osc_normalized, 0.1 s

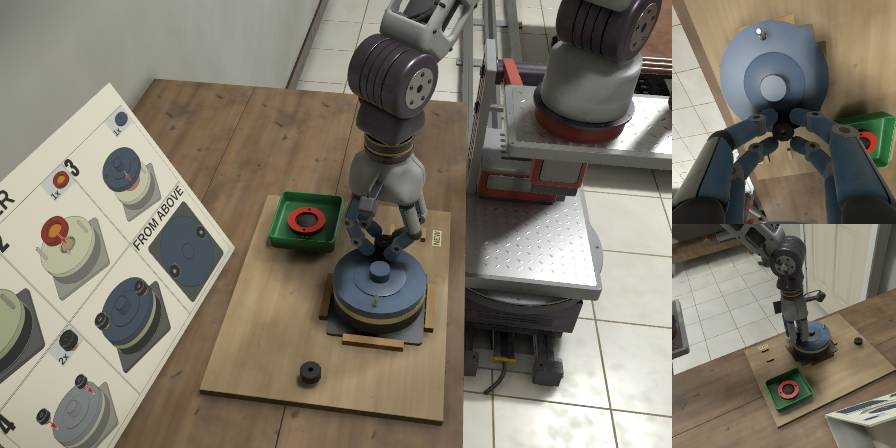R 735 -320 88, 0 0 -100, -18 -98 0, 13, tips 19 -14 147, 18 15 147, -18 14 146, -18 -15 147. Base. Camera 1399 -283 720, -73 -11 -67, -15 99 0

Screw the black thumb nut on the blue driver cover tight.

[0.000, 0.000, 0.000, 0.006, 0.001, 0.345, 0.79, 0.000, 0.000, 0.000, 0.000, 0.000, 0.000, 0.000, 0.000, 0.000, 0.000, 0.000, 0.000, 0.000, 0.000, 0.000]
